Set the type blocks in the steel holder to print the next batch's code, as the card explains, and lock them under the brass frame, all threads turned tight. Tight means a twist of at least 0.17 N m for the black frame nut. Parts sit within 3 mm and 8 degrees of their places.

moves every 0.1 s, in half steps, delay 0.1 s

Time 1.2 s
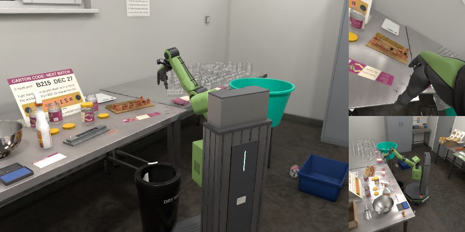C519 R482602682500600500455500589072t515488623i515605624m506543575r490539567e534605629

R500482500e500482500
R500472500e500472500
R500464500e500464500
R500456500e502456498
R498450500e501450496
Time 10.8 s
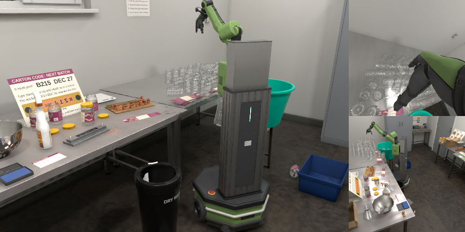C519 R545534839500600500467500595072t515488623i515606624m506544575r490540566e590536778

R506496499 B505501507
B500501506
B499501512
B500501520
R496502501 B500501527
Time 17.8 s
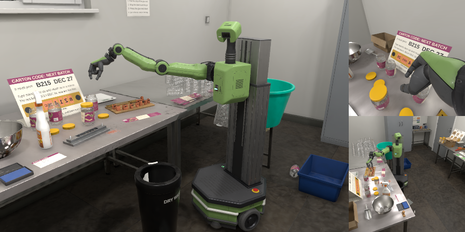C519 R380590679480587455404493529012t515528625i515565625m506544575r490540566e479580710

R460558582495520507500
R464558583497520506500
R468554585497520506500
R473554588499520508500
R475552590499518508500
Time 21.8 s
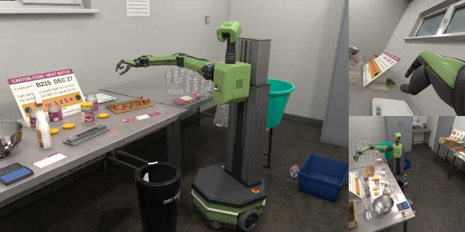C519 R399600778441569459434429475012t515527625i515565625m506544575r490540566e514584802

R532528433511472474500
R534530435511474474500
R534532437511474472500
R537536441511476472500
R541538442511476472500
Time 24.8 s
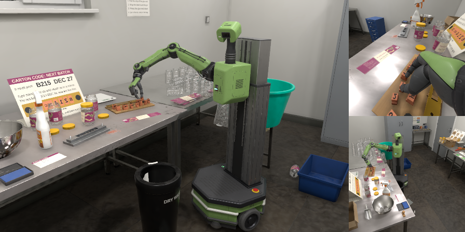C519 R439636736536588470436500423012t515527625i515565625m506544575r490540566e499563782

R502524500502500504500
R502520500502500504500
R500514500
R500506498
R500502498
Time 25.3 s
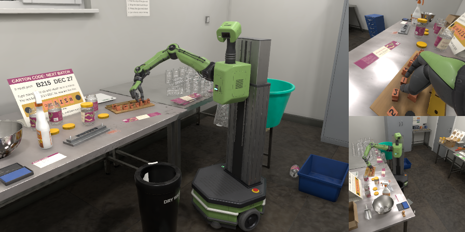C519 R440641736534590472436500423012t515527625i515565625m506544575r490540566e499565783

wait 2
Rt500507500i500497501
hold
Rt500507500i500495500
Rt500506500i501493500
Rt501504499i501495499
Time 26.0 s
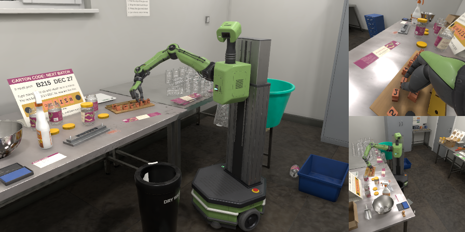C519 R440641736534590472436500423005t515533625i515563626m506544574r490540566e499565783

Rt501509497i502490497m500500498r500500498
Rt501514494i502485494m500500497r500500497
Rt501516494m500500497
R500492500t501517495i502485495m500500497r500500497
R498476500498500496500t502516495m500500497r500500497
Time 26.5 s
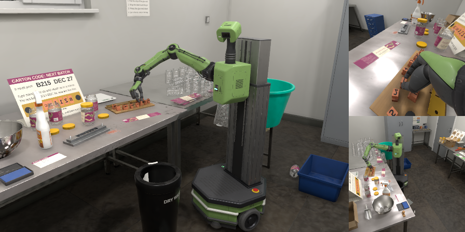C519 R440641736534590472436500423003t515534624i515561625m506544572r490540563e499565783

R496458501496500497500m500500497
R492440503492502497500m500500497r500501497
R481438510489506505500
R466450518488512518500m500500497r500501497
R455462524487518528500
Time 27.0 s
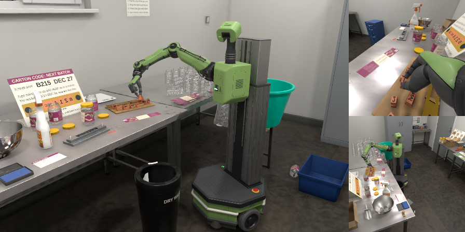C519 R437630737534588466434496425003t515535624i515561626m506544568r490541559e501562784

R451470526488520530500m500500497r500501498
R451472528490520530500
R451472528490522530500m500501497r500501499
R451472530490522530500
R454472534490524530500
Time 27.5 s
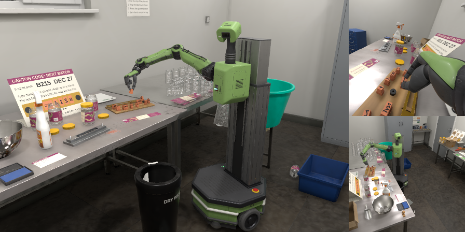C519 R423621744503588453427470439003t515535624i515561626m506545564r490542556e507567792

R454472536489524528500
R456470538489526528500
R457470540489526528500
R459472542491528525500
R461474543491528523500
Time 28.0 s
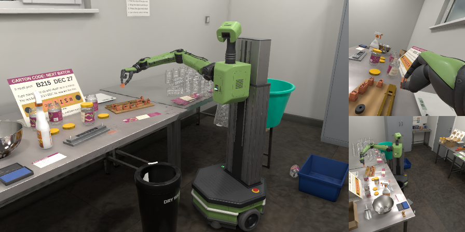C519 R410613753469580448426446460003t515535624i515561626m506545563r490543556e512576799

R463476545489528524500
R464478547489530522500
R466480549488532520500
R468482546488532518500
R470484546488532518500
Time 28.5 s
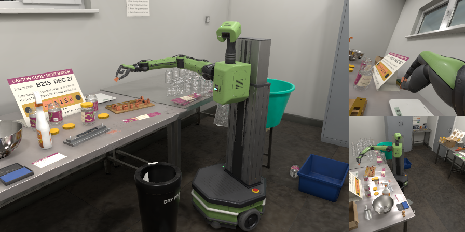C519 R399606766441566453431429486003t515535624i515561626m506545563r490543556e514588803

R472488546488534516500
R472494546485534512500
R475498543485534510500
R475502539485534508500
R476506533482536504500
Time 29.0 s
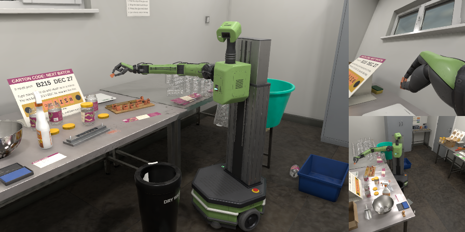C519 R390603779421553467441421516003t515535624i515561626m506545563r490543556e514602802

R477512527482534502500
R478516519482532498500
R477522511481532494500
R477524497479530491500
R478526483478528487500
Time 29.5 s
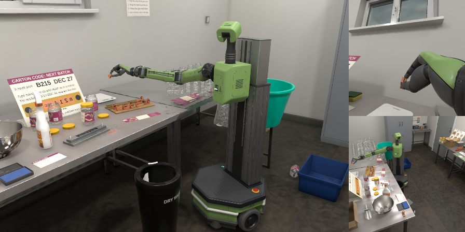C519 R384606786414549485450427546003t515535624i515561626m506545563r490543556e509617794

R480526466478524483500
R482524450475520479500
R485520431477516475500
R489514415476510473500
R494506404478504473500
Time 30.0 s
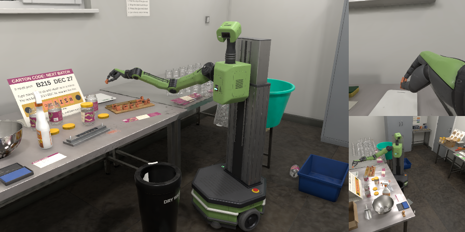C519 R379614776422561490451448570003t515535624i515561626m506545563r490543556e497627775

R499498397480500472500
R505490395485494474500
R509484396487492475500
R513478398487490477500
R516472401489488479500
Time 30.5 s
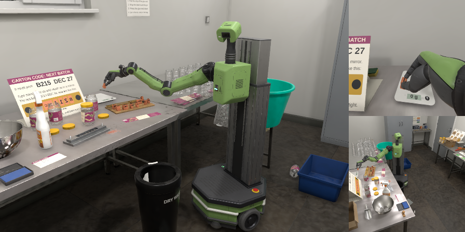C519 R380614748439576477440474576003t515535624i515561626m506545563r490543556e486626753

R517472411492486481500
R517474427494488485500
R515480446497490490500
R511484462497494494500
R507490477497496494500
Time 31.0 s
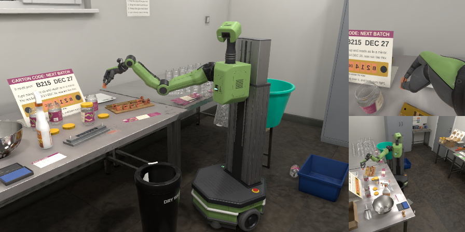C519 R386608726454582466429489570003t515535624i515561626m506545563r490543556e480619739

R502494488
hold
hold
Rt503515495
B500500502
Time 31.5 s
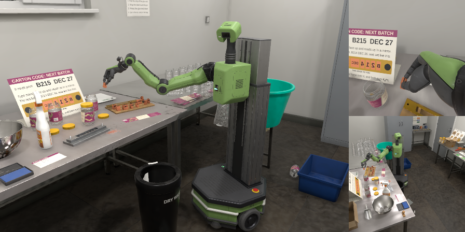C519 R387606723457583465428492569003t515535624i515561626m506545563r490543556e480618736

B500500508
B500500517
B500500527
R499500496 B500500535
B500500543
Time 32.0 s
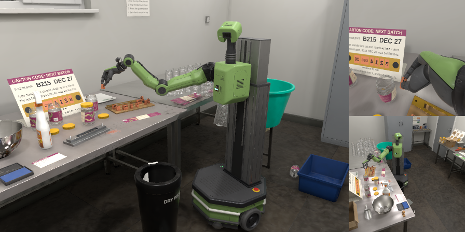C519 R386606711459583462424492564003t516535624i515561626m506545563r490543556e478618731

B500500551
R502500498 B500500558
B500500564
B500500569
B500500574
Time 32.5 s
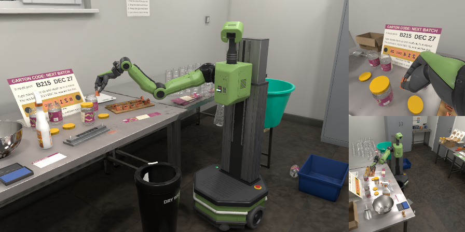C519 R388606667468583454412492547003t516535624i515561626m506545563r490543556e475618707

B500500578
B500500581
R502498498500500502500 B500500583
B500500583
R502500498500500500500 B500500583
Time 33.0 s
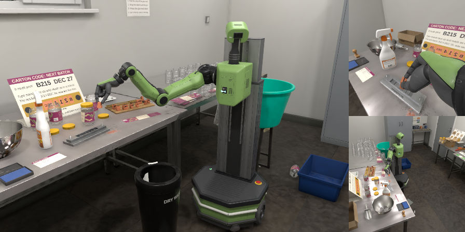C519 R408606607482583447402491519003t516535624i515561626m506545563r490543556e478618672

B500500582
R500498500 B500500580
B500500576
B500500572
B500500567
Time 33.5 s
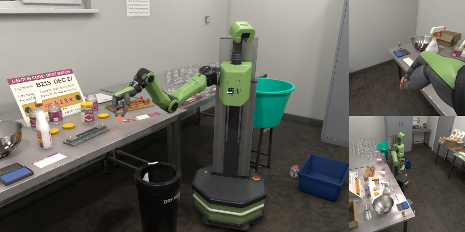C519 R444606556499583444401492490003t516535624i515561626m506545563r490543556e492618639

B500500561
R500500500 B500500554
B500500547
B500500539
R498498502 B500500530
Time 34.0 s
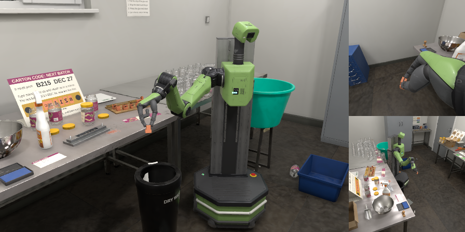C519 R477606528510583445405492469003t516535624i515561626m506545563r490543556e509618618

B500500522
B500500513
R498500500 B501500505
Rt501515495 B508500500
B520500499
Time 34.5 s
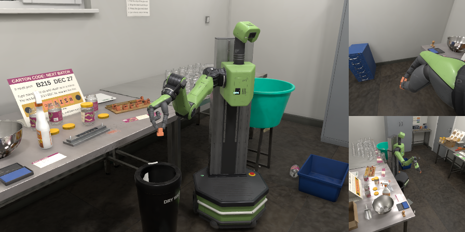C519 R487606521513583446407491464003t516535624i515561626m506545563r490543556e515618612

B534500500
B545500500
B553500500
R500500500500500500500 B560500500
B564500501
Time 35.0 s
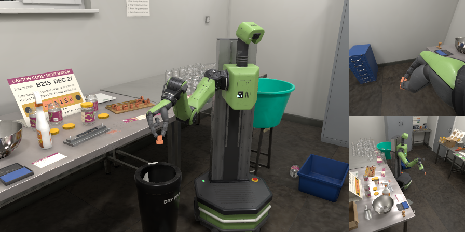C519 R488606499513583446407491464003t515535624i515561626m506545563r490543556e515618593

B565500501
B563500501
B558500500
B551500500
B542500500
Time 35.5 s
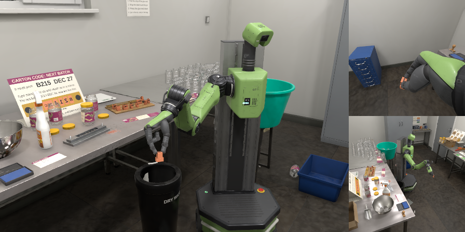C519 R489606466513583446407492464003t515535624i515561626m506545563r490543556e517618559

B531500500
B517500500
B506500499
B500500493
B499500483
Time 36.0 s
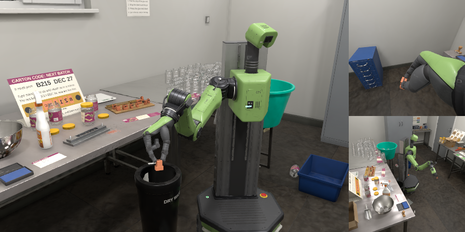C519 R489606455513583446407491464003t515535624i515561626m506545563r490543556e517618545

B500500471
R498500500 B501500461
B501500452
R498500502 B501500444
B501500437
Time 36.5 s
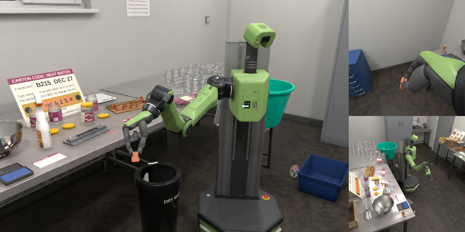C519 R466606471506583444403491477003t515535624i515561626m506545563r490543556e508618555

B501500431
R500498500500500500500 B501500426
R500498502 B501500422
B501500419
B501500419
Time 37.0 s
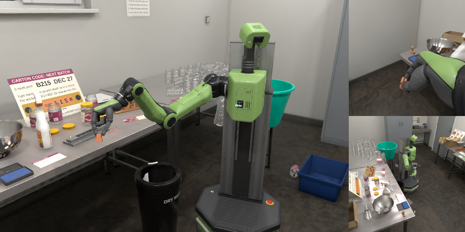C519 R427606512490583445400491504003t515535624i515561626m506545563r490543556e490618581

B502500420
B502500421
B501500423
B501500429
B501500435
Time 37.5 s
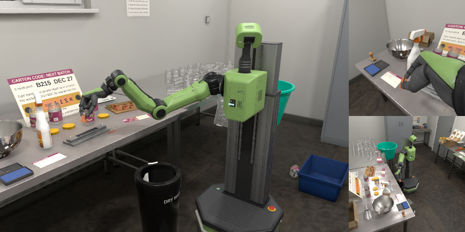C519 R398606567475583450406491533003t515535624i515561626m506545563r490543556e478618614

B501500442
R500500498 B501500450
B501500459
R502500498 B500500468
B500500478
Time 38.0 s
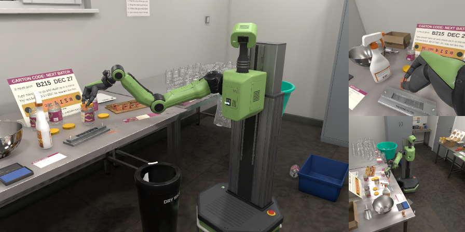C519 R389606606466583456414491550003t515535624i515561626m506545563r490543556e477618639

R502500498 B500500489
hold
hold
hold
hold
R500522500501500496500
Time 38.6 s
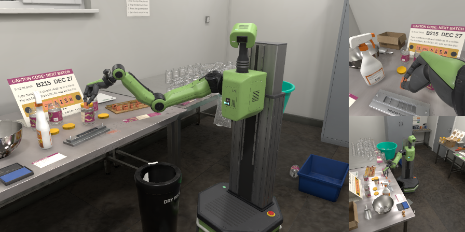C519 R388606611465583457415491552003t515535624i515561626m506545563r490543556e477618644

R498544498503500492500
R498564498505500489500
R498570498506500487500
R500566498504500487500
R500552498503500490500
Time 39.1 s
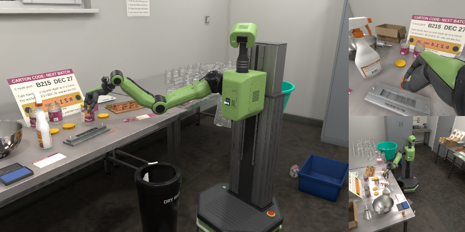C519 R388619611471587460415496552003t515535624i515561626m506545563r490543556e478622644

R500540500503500494500
R498528502501500496500
R500516502t500515495i503484494
hold
R502498500500500500500
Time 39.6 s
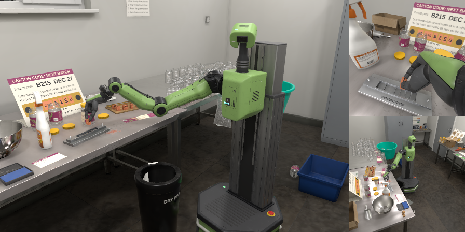C519 R388629611476589462415500553003t515535624i515561626m506545563r490543556e479624644

R500498500
R500500500
R504506499498504500500
R510514501494508501500
R510520501494508501500
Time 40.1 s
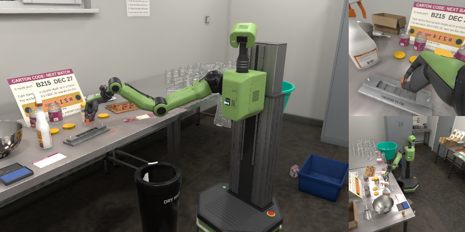C519 R388629611476589461416501553003t514535624i516561626m506545563r490543556e480625644

R508522501496506502500
R504522499t503515495i502484495
R500520498498502500500
R500516498
R500512500
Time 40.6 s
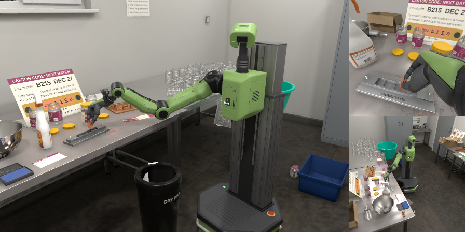C519 R390635611473587459418502557003t514535624i516561626m506545562r490543556e482630646

hold
hold
hold
R502506500
R502512498
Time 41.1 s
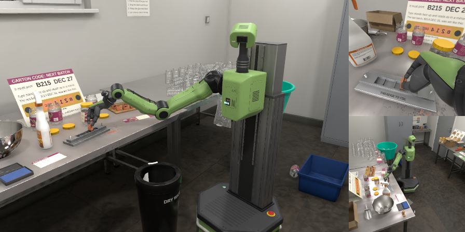C519 R390636611473587459418502558003t515535624i515561626m506545562r490543556e482630646

R502516498
R500516500
R500514500
R500512500
hold
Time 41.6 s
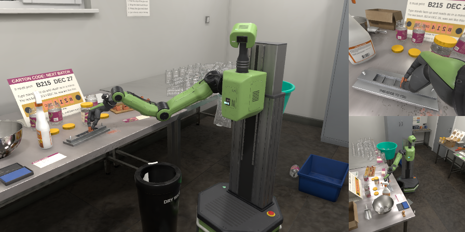C519 R390640611473587459418502558003t515535624i515561626m506545562r490543556e483632646

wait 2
Rt501508498i501492498
Rt499500500i500500501
Rt500498500i500501500
Rt500497500i500502500
Rt500497500i499503499
